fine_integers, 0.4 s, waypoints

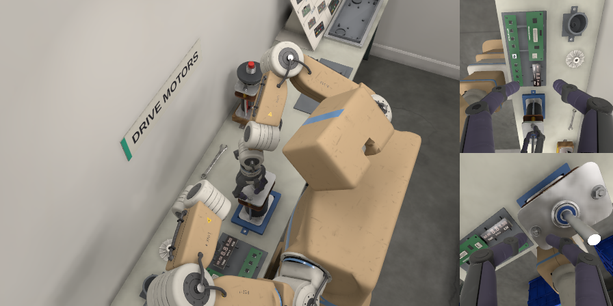R 274 -35 198, 0 0 -100, -59 -81 0, 25, tips 0 -21 146, 0 21 146. L 296 219 316, 0 0 -100, 100 1 0, 46, tips 0 31 146, 0 -31 146. Base. Camera 3 551 1388, 28 -48 -83, -89 -45 -4
27408,-3502,19844,-29839,9797,-25,2463,0,-2063,14577,0,2060,14645,29605,21882,31593,22071,22330,-28,4598,0,3147,14566,0,-3111,14642,0,0,0

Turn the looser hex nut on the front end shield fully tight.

27364,-3486,18260,-29950,9171,-6,2432,0,-2065,14573,0,2028,14636,29591,21851,31585,22080,22339,-23,4610,0,3143,14564,0,-3119,14635,-7,-13,-2
